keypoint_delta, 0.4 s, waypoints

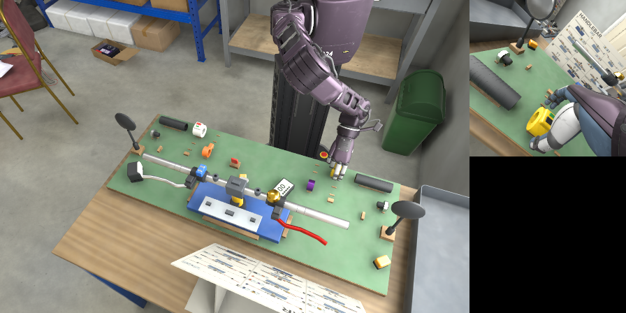R 296 823 548, 0 100 0, -39 0 -92, 60, tips 12 3 104, 20 76 105, 5 76 105, -8 34 56, -18 33 50. Base. Camera 1725, -4 80 59, 100 5 0

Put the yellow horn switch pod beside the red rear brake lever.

R500508500501501505498501497t500500500i500500500m500500500r500500501l500500501 B500500500
